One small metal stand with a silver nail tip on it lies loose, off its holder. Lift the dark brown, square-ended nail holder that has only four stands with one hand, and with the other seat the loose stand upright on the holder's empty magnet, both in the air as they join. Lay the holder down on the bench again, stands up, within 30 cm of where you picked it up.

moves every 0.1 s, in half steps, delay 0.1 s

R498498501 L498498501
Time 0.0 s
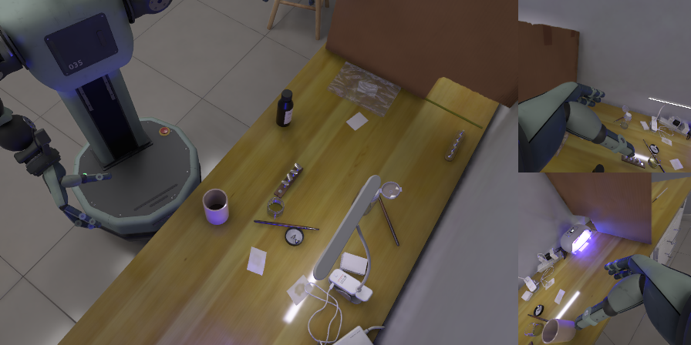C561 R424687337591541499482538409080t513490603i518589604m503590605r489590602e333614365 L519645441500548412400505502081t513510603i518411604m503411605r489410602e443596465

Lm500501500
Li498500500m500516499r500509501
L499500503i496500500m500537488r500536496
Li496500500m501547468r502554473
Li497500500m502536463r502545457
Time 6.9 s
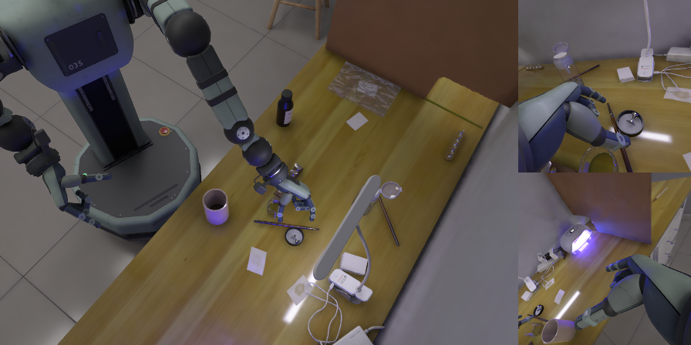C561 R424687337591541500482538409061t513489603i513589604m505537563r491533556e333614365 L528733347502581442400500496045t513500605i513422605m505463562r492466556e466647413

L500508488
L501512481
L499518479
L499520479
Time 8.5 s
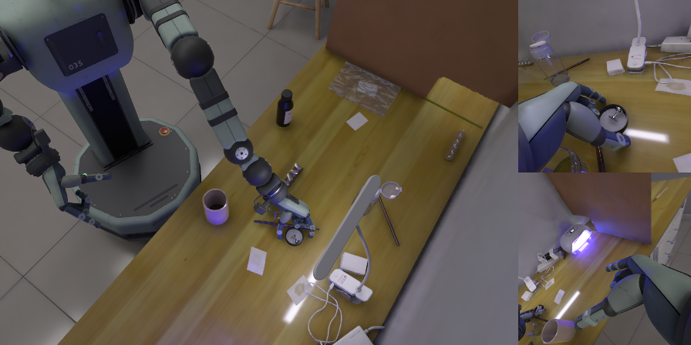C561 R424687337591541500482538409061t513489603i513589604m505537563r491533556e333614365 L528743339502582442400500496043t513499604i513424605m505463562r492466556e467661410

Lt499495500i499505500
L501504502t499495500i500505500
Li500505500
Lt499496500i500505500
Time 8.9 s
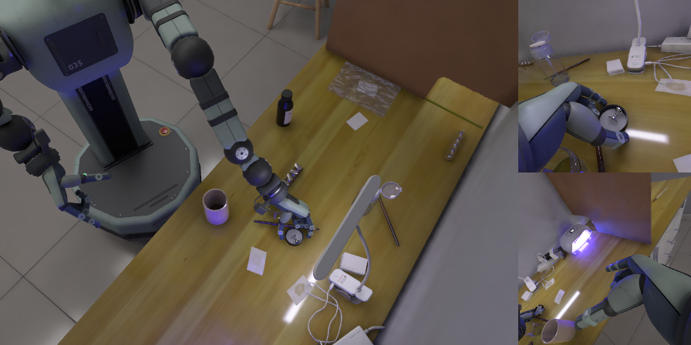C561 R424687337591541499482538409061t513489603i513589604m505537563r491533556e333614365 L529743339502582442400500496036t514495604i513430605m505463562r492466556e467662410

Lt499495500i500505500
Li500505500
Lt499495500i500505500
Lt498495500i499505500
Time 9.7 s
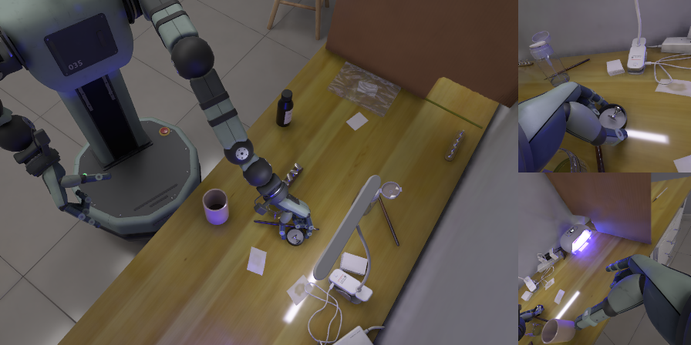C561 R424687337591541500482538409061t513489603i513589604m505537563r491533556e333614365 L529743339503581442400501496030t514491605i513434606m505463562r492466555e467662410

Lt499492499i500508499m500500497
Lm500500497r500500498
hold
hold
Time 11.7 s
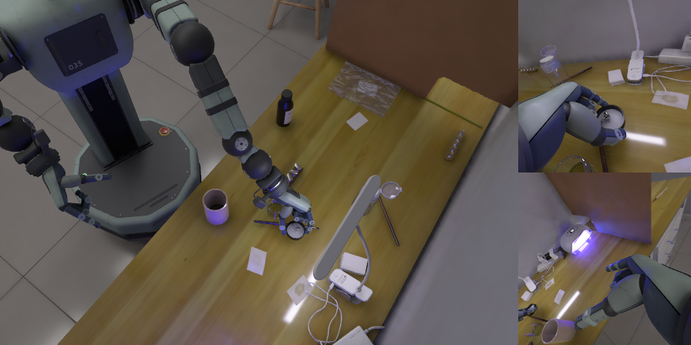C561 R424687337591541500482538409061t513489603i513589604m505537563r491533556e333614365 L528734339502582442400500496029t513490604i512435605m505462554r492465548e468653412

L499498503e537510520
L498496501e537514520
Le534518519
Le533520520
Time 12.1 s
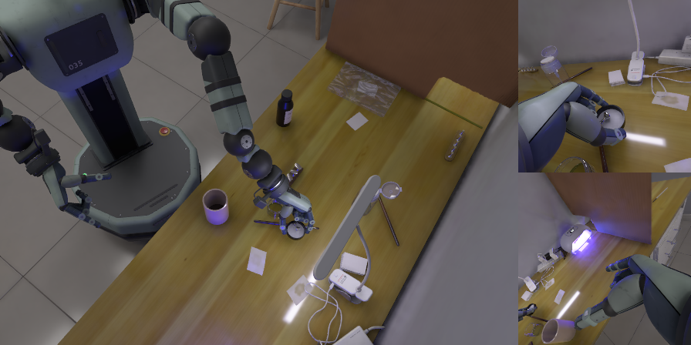C561 R424687337591541500482538409061t513489603i513589604m505537563r491533556e333614365 L528734339502582442400500496029t513490604i512435605m505462554r492465548e476654417

L499498503t501493500r500499500e532524518
L501496502e527524519
Le525528515
L499496503e526528520
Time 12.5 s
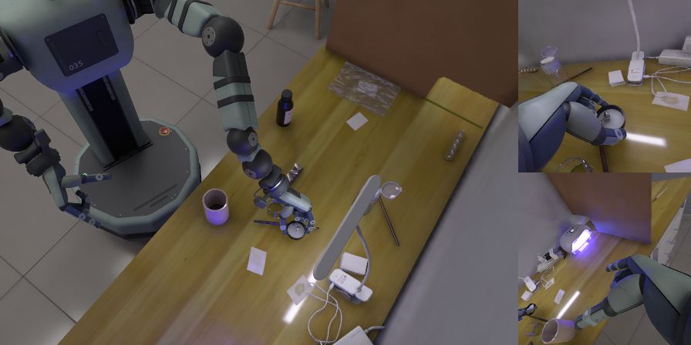C561 R424687337591541500482538409061t513489603i513589604m505537563r491533556e333614365 L528734339502582442400500496029t514490604i512435605m505462554r492464548e483658421

Le525532518
L501498502e518532515
Le517534513
L498496501e517534513
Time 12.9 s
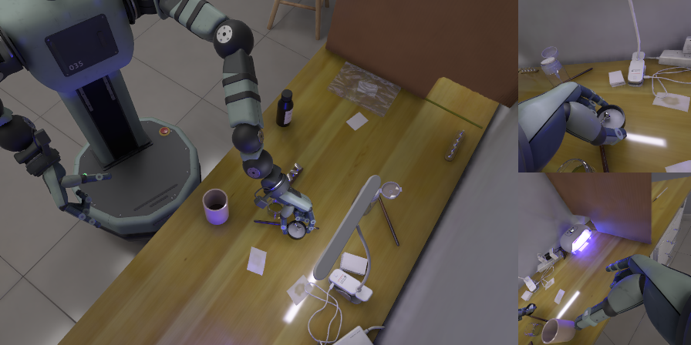C561 R424687337591541500482538409061t513489603i513589604m505537563r491533556e333614365 L528734339502582442400500496029t514490604i512435605m505462554r492464548e488663426

Le513532513
L499496503e512538516
Le511536515
Le504538511
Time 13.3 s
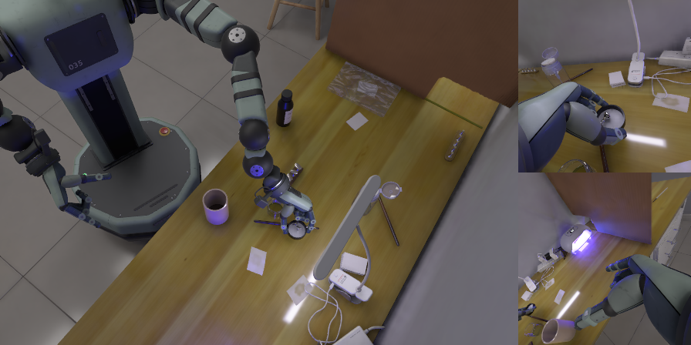C561 R424687337591541500482538409061t513489603i513589604m505537563r491533556e333614365 L528734339502582443400500496029t514490604i512435605m505462554r492464548e493672431

L501498502e505542513
Le502540511
L499496503e502536511
Rt500502501i500498501 Le497534506
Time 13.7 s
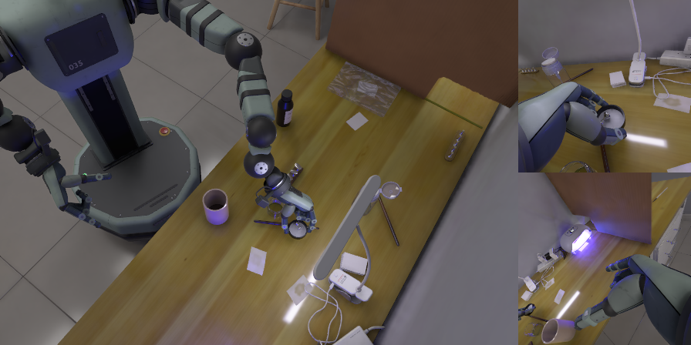C561 R424687337591541500482538409061t513489603i513589604m505537563r491533556e333614365 L528734339502582442400499496029t514490604i512435605m505462554r492464548e494681434

R498500501498498501500t500506501i500495501 L490496499502504499500
R498500497495494503500t500508501i500492500 L481494495504510500500
R498502492490488506500t500510496i500490495 L466492490509516499500
R498506489488484507500t500510494i500490490 L454492485512522500500
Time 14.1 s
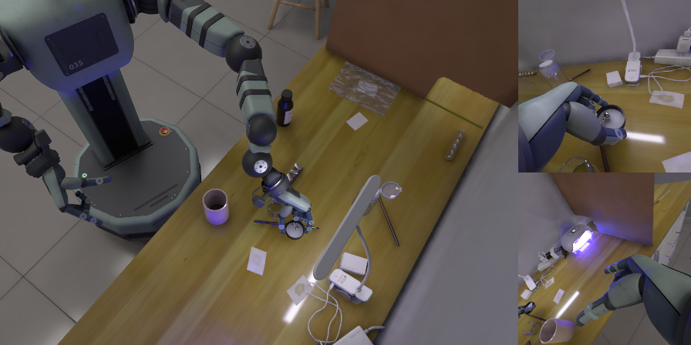C561 R424688337590543501485535408051t513495604i513581606m505537563r491533556e332615365 L526733338499583445400500501029t514490604i512435605m505462554r492464548e494682434

R498508489485482511500t500507494i499491487 L442490481514528501500
R497506488484480512500i500491490 L437488479516532500500
R499506487483480510500i500491495 L437486479519532501500
R498506485483480510500t499495491i501490499 L437488479519532501500
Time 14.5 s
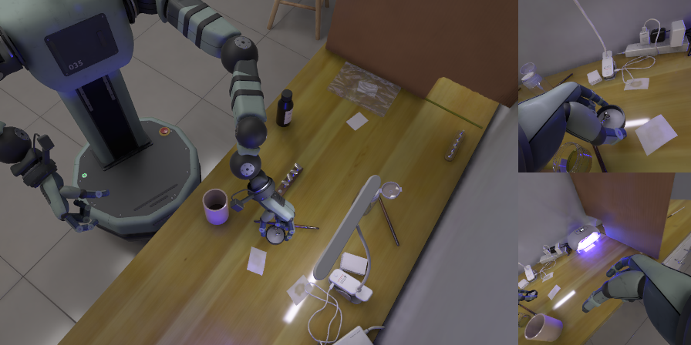C561 R424690334586550508496523403031t513509607i513568592m505537563r491533556e328619362 L513732334488589456403498523029t514490604i512435605m505462554r492464548e491679430

R498508485482478513500t499499488i501495500 L434488478517532502500
R499508487482478513500t500504491i501495500 L435490480517532502500
R500506488484480512500t500508494i500496500 L437490479519532501500
R500506488484480512500t501510497i500496500 L437488479519532501500
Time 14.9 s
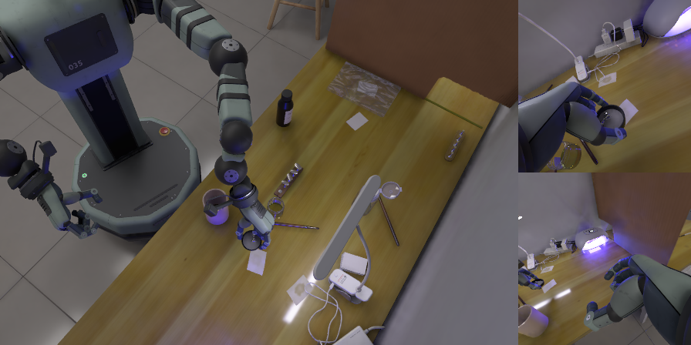C561 R423692330579560514510510401027t513508593i514560592m505537563r491533556e325623359 L498730329479594473411493545029t514490604i512435605m505462554r492464548e485674423

R497506488482478513500t501510499 L435490480517532502500
R497506488481478511500t500504499 L438492481516532500500
R500506488483480510500t500502500 L443494482517532497500
R500508488484480512500t500501500 L451494484512532493500
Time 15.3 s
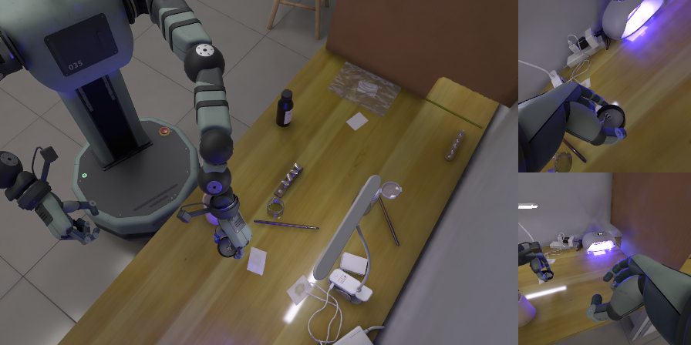C561 R423694327570569518525499403016t513518591i514557592m505537562r491533556e324625358 L484728325475596492425486565029t514490604i512435605m505462554r492464548e473669413

R499506487482480513500t501504500 L461494488507532489500
R501506490482480513500t500502499i500498499 L473502497508530486500e448500482
R501506490484478512500t500500499i500499500 L478504502509530483500e480506493
R502506487484478512500t500500499 L479506501509532483500e489506497
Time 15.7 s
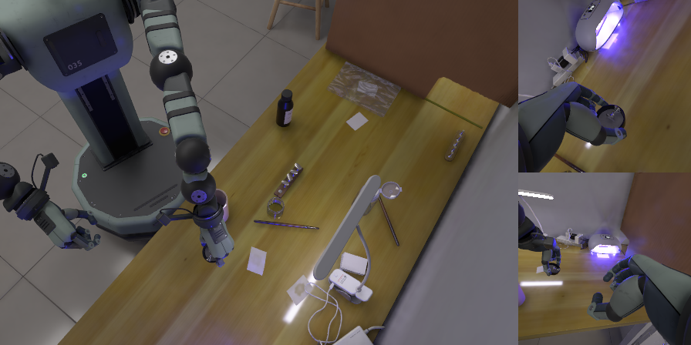C561 R422696324560577518541490409013t514520590i514556591m505537562r491533556e325626357 L477727322484599504441487580029t514490604i512435605m505462554r492464548e456666405

R502506487483480510500t500503499i500497499m500500499r500500499 L479506496506532483500e486506496
R500508488483480510500t501507499i501494498m500500497r500500497 L479504496506530483500e467508491
R498508489484480512500t501501501i500501500m500500499r500500499 L478504499506530483500e465510492
R498506489482480513500t500499501m500500501r500500501 L478502499506532483500e474508495
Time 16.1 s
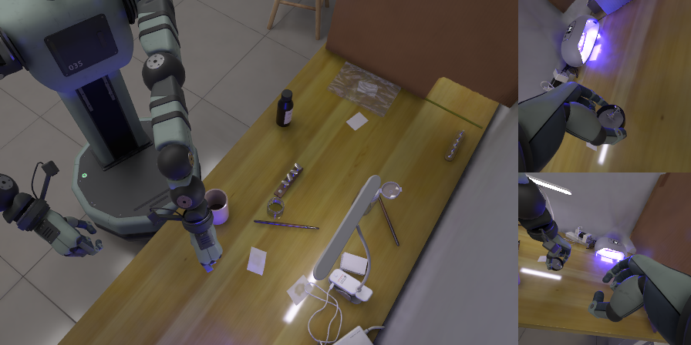C561 R422699320549586517558482420008t514524590i515553590m505537560r491534554e328626356 L472729320501599511464491593029t514490604i512435605m505462554r492464548e450667404

R501506490482478513500 L479504501506530483500e483506494
R503506489484478512500 L479506501506530483500e485506497
R500508488484480512500 L479506501506532483500e482508497
R500508488483480510500 L477504500506532483500e481508495
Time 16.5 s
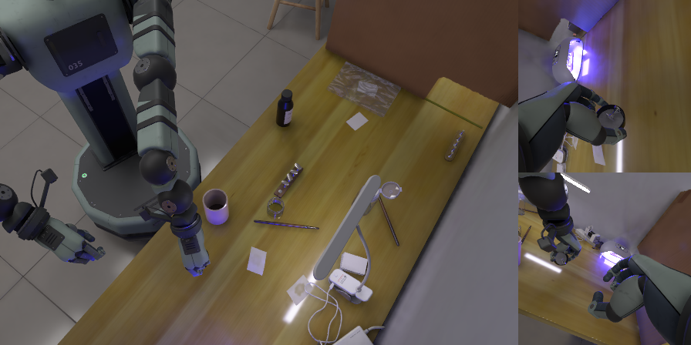C561 R422701317538592512572479433012t514522590i514557591m505537562r491534555e332625355 L468730319518598513486489598029t514490604i512435605m505462554r492464548e445669403

R498508489483480510500 L478504502503530482500e485508497
R499508491482480513500 L478506502503532482500e487508498
R501506490482480513500 L480506502506532483500e487506498
R501506490484480512500 L480504502506530483500
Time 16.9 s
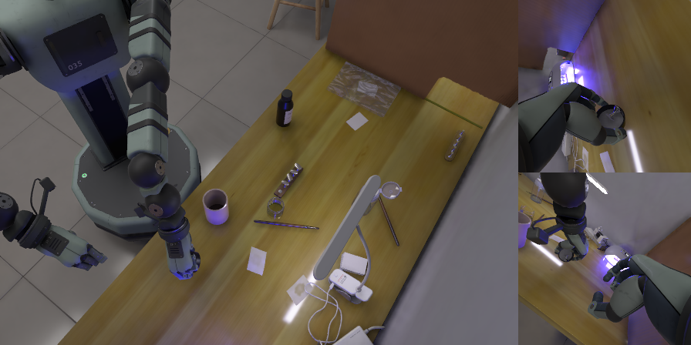C561 R421703314530595505582478447012t514522590i514557591m505537562r491534555e334625355 L464732318532594511506487599029t514490604i512435605m505462554r492464548e443670403

R501508490484480512500 L479504501504530484500
R498508489481478511500 L479504500504532484500
R498508489481478511500e510502494 L480504502505532481500e521524504
R499506491484480512500e524500493 L480504502505532481500e524534505
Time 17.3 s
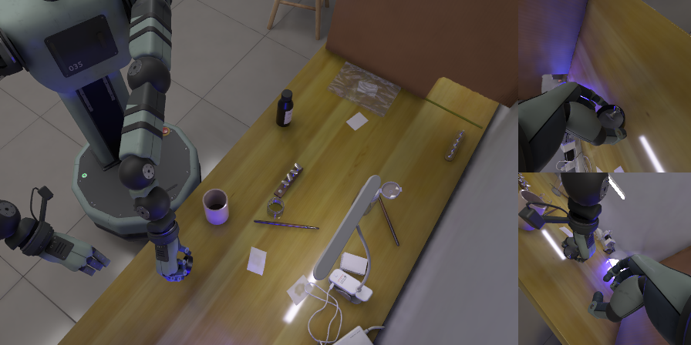C561 R421705311521598496591480464012t514522590i514557591m505537562r491534555e339625354 L459732315546589504527482595029t514490604i512435605m505462554r492464548e444669403

R501508490484480512500 L491514517515532477500e526540505
R501510490484480512500 L494520525520538472500e521536504
R501508490484480512500 L492518521520542472500e505526501
R498508489482480513500 L482508506508536479500
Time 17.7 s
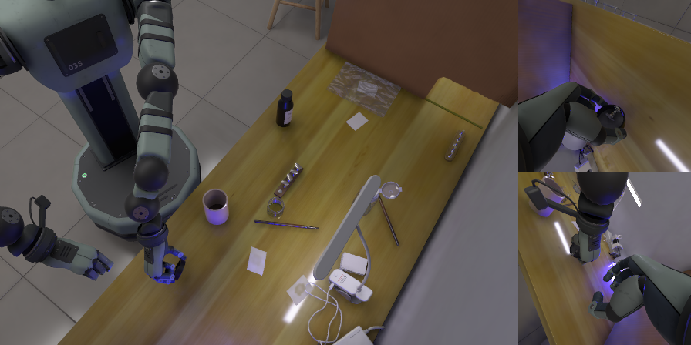C561 R421707307513598487597485481012t514522590i514557591m505537562r491534555e343625354 L456735315558581496545472585029t514490604i512435605m505462554r492464548e447674403

R497508490481480511500 L479500501503530482500
R498506489483480510500 L482502501502528483500
R499508491484480512500 L486502504495526484500
R500508493484480512500 L494502506491524484500
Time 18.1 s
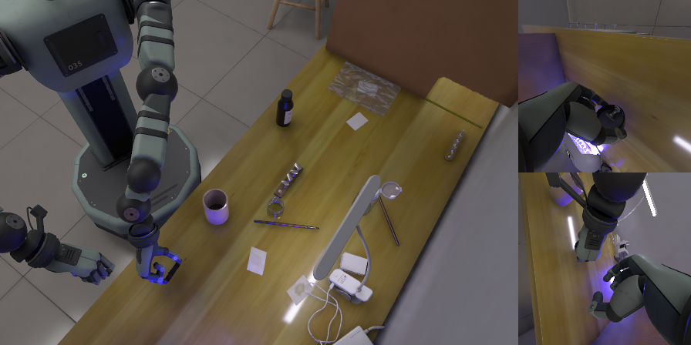C561 R420709304507597475600492498012t514522590i514557591m505537562r491534555e348624354 L452736314567573483559463572029t514490604i512435605m505462554r492464548e446676403

R503506494487482510500 L497502506488522484500e550514515
R500504496490488506500 L495500508484520484500e546506515
R496502498493494504500 L494502506485520486500e540498513
R498500501497496502500 L495502508485520486500e539494514
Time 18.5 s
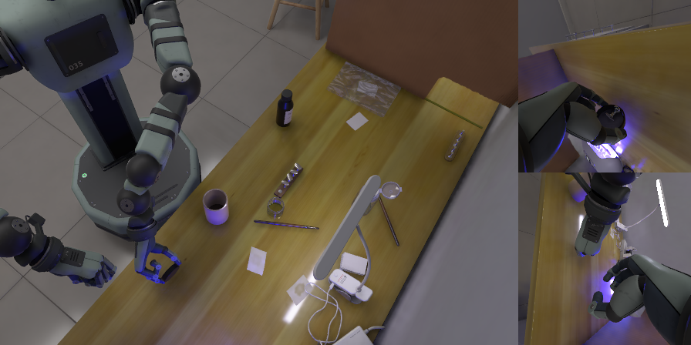C561 R420711302504594467600499509012t514522590i514557591m505537562r491534555e352625354 L451736314571562465566462565029t514490604i512435605m505462554r492464548e458679407

R500500500498498501500 L497502506483520487500e533492513
L497504506483518487500
R500498504 L497504506485518486500e521488508
L496504505485520486500e514476504
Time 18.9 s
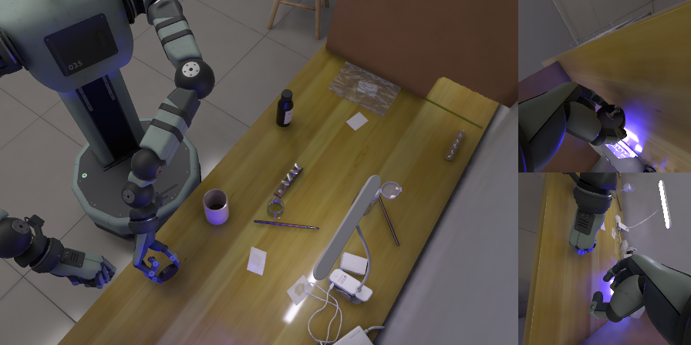C561 R420711302504594466599500511012t514522590i514557591m505537562r491534555e353625354 L450737314570549448571462560029t514490604i512435605m505462554r492464548e466678410

L498502504483520487500
L497502506483520487500e509484504
L499504505485520486500e502476499
L499504505485518486500
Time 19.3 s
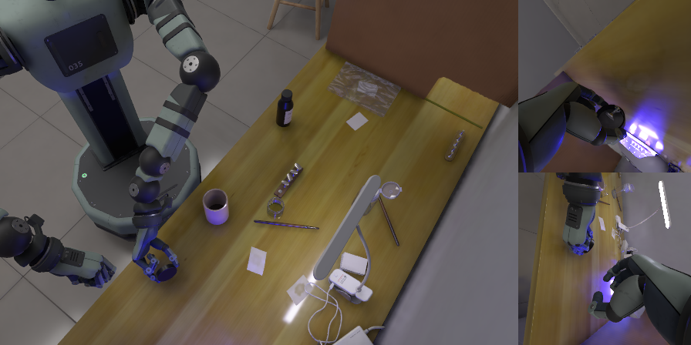C561 R420711302504594466599500511012t514522590i514557591m505537562r491534555e352625354 L449738314565534432575461553029t514490604i512435605m505462554r492464548e470673411

L499504505486516488500e492484495
L499502505488514488500
L498500504491510493500e489492493
L499500503495506496500
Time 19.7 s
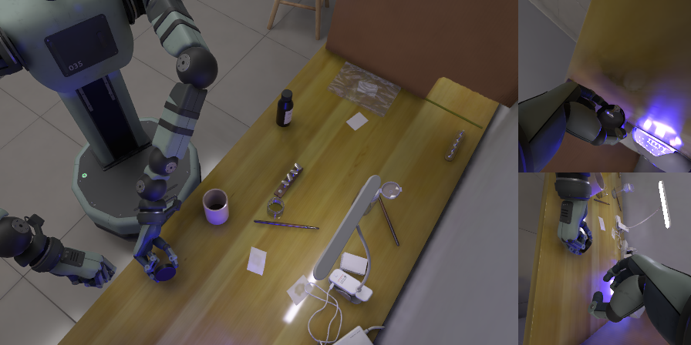C561 R420711302504594466599500511012t514522590i514557591m505537562r491534555e353625354 L449738315559521422578459547029t514490604i512435605m505462554r492464548e468668410

hold
hold
hold
hold
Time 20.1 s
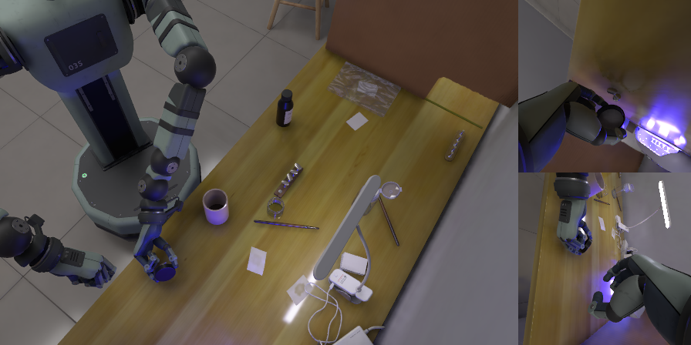C561 R420711302504594466599500511012t514522590i514557591m505537562r491534555e353624354 L449738315558520421578459547029t514490604i512435605m505462554r492464548e468668410

hold
R500496504
hold
hold
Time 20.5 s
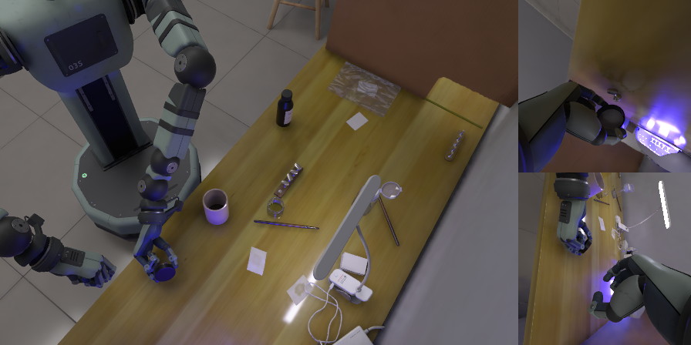C561 R420711302504594466599500511012t514522590i514557591m505537562r491534555e352624354 L449738315558520421578459547029t514490604i512435605m505462554r492464548e468668410

hold
hold
hold
hold
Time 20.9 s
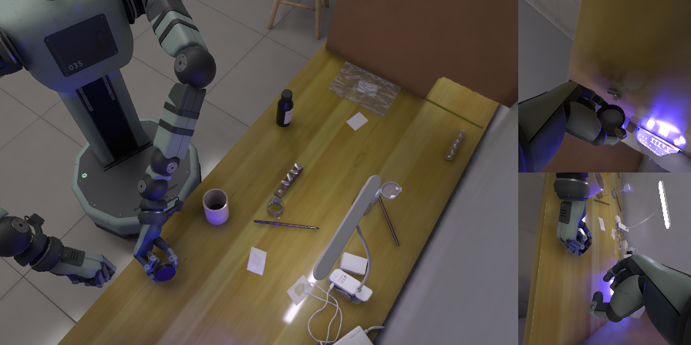C561 R420711302504594466599500511012t514522590i514557591m505537562r491534555e352624354 L449738315558520421578459547029t514490604i512435605m505462554r492464548e468668410

hold
hold
hold
hold
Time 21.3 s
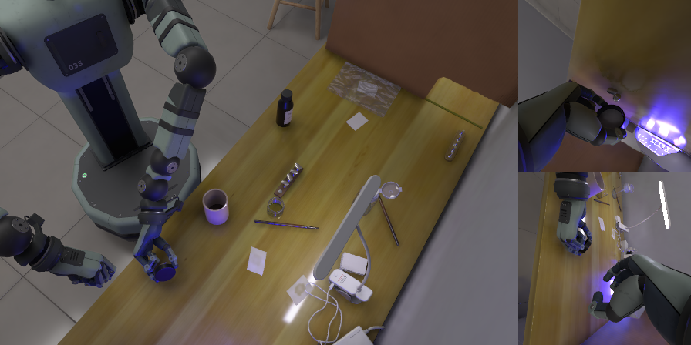C561 R420711302504594466599500511012t514522590i514557591m505537562r491534555e353624354 L449738315558520421578459547029t514490604i512435605m505462554r492464548e468668410

hold
hold
L501496502501498502500e494494497
Re504504495 L503490501503494505500e490488494
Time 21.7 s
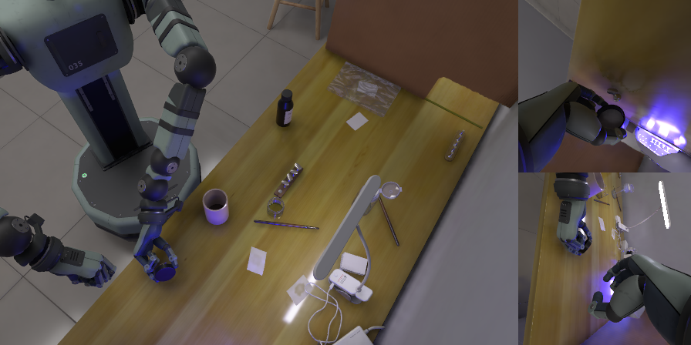C561 R420711302504594466599500511012t514522590i514557591m505537562r491534555e352624354 L449739315558520421578459547029t514490604i512435605m505462554r492464548e468668410

L503484498507488508500
L503482498512484512500
L503482498515482514500
L503484498518480515500
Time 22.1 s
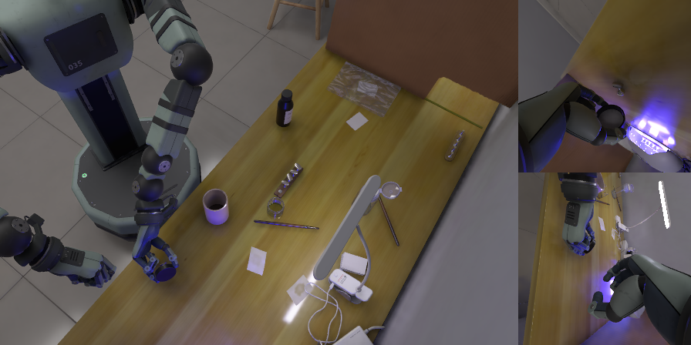C561 R420711302504594466599500511012t514522590i514557591m505537562r491534555e352624354 L450736314564530429576461552029t514490604i512435605m505462554r492464548e466665409

L502484499519478517500
L502488499520476518500
L503490501519476517500t499493499
L504490502519476517500
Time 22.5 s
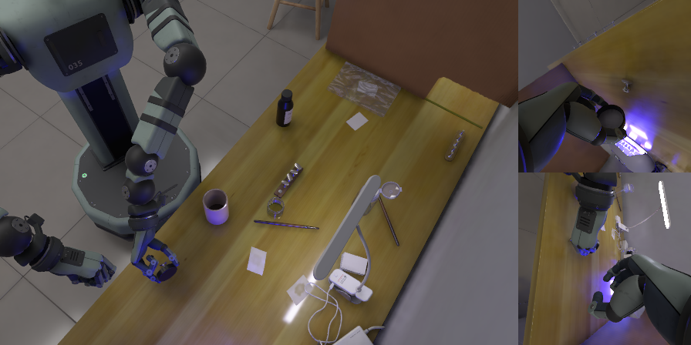C561 R420711302504594466599500511012t514522590i514557591m505537562r491534555e352624354 L450734313570548446571462559029t514490604i512435605m505462554r492464548e463664408

L503488501517476518500
L503490501517478518500
L505492501519478517500
L505492501517476518500
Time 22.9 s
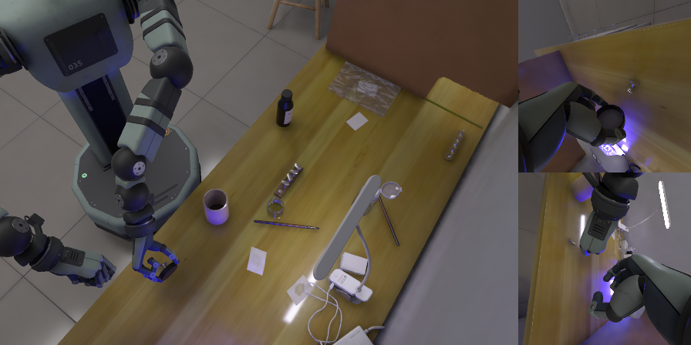C561 R420711302504594466599500511012t514522590i514557591m505537562r491534555e353624354 L451732314570563467565462566029t513490604i512435605m505462554r492464548e456664405

L504494502511482515500
L503496505505488509500
L498486497499490505500e479520496
L500480493497490506500e477530497
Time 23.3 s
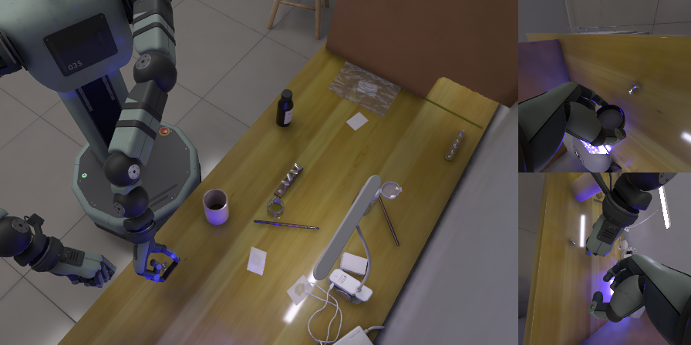C561 R420711302504594466599500511012t514522590i514557591m505537562r491534555e353624354 L451731314567571480560463571029t513490604i512435605m505462554r492464548e447666403

L512498509504486507500e482532497
L520508518506480510500e490522499
L521504516500474516500t501493500e496506500
L518494510497472518500e504502500
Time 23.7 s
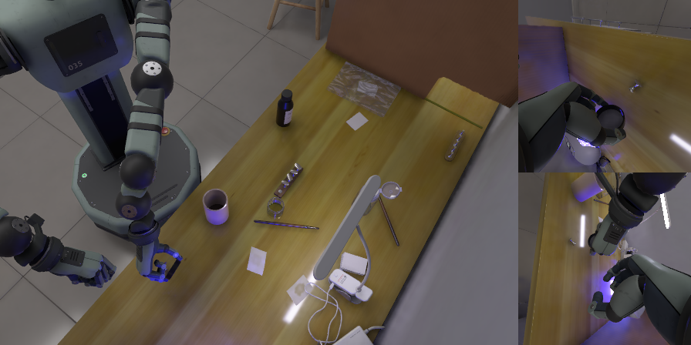C561 R420711302504594466599500511012t514522590i514557591m505537562r491534555e353624354 L454731314563577490553466578029t513490604i512435605m505462554r492464548e445671403

L518490510494470517500
L520494511494470517500
L519492509493470516500
L519492509493470516500e512500505
